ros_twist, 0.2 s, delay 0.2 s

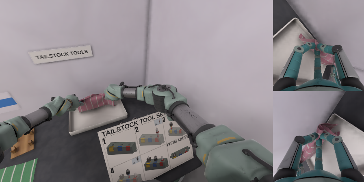R 804 -127 129, 78 0 -62, -62 1 -78, 5, tips 0 -10 147, 8 7 147, -9 7 147. L 806 86 131, 78 -21 -59, 61 0 79, 4, tips 0 3 143, 8 -11 147, -9 -10 148. Base. Camera 110 -34 664, 74 -31 -60, -39 -92 0

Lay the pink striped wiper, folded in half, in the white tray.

right_twist: {linear: {x: -0.090, y: 0.001, z: -0.099}, angular: {x: 0.03, y: 0.54, z: 0.00}}
right_gripper: {position: 0.000}
right_thumb: {thumb_x: 0.000, thumb_y: 0.000, thumb_z: 0.000}
right_index: {index_x: 0.000, index_y: 0.000, index_z: 0.000}
right_middle: {middle_x: 0.000, middle_y: 0.000, middle_z: 0.000}
left_twist: {linear: {x: -0.090, y: 0.000, z: -0.099}, angular: {x: -0.03, y: 0.39, z: 0.00}}
left_gripper: {position: 0.001}
left_thumb: {thumb_x: 0.000, thumb_y: 0.000, thumb_z: 0.000}
left_index: {index_x: 0.000, index_y: 0.000, index_z: 0.000}
left_middle: {middle_x: 0.000, middle_y: 0.000, middle_z: 0.000}
cmd_vel: {linear: {x: 0.000, y: 0.000}, angular: {z: 0.00}}
